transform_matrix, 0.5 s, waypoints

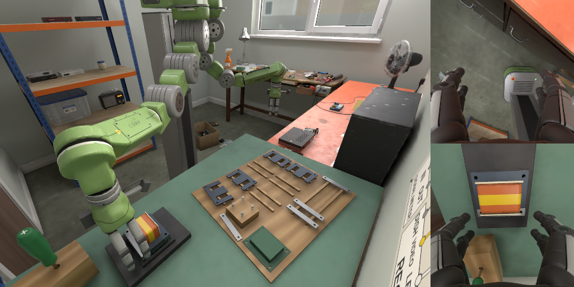R 72 -811 939, 0 0 -100, 85 -53 0, 110, tips 18 -63 146, 18 63 147, -18 63 146, -18 -63 147. L 449 251 846, 0 0 -100, 0 -100 0, 126, tips 18 74 147, 18 -74 147, -18 -74 147, -18 74 147. Base. Camera 349 -1036 1378, -19 82 -54, 98 21 -3
right matrix: 0.533 0.846 -0.002 0.072 0.846 -0.533 -0.005 -0.811 -0.005 0.001 -1.000 0.939; gripper: 0.110; thumb: 0.018 -0.063 0.146; index: 0.018 0.063 0.147; middle: -0.018 0.063 0.146; ring: -0.018 -0.063 0.147
left matrix: 1.000 -0.001 0.000 0.449 -0.001 -1.000 0.003 0.251 0.000 -0.003 -1.000 0.846; gripper: 0.126; thumb: 0.018 0.074 0.147; index: 0.018 -0.074 0.147; middle: -0.018 -0.074 0.147; ring: -0.018 0.074 0.147
base: 0.000 0.000 0.000

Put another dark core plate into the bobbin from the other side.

right matrix: 0.533 0.846 0.000 0.072 0.846 -0.533 0.004 -0.811 0.003 -0.002 -1.000 0.973; index: 0.018 0.063 0.146; middle: -0.018 0.063 0.147
left matrix: 1.000 -0.001 0.000 0.450 -0.001 -1.000 0.001 0.251 0.000 -0.001 -1.000 0.846
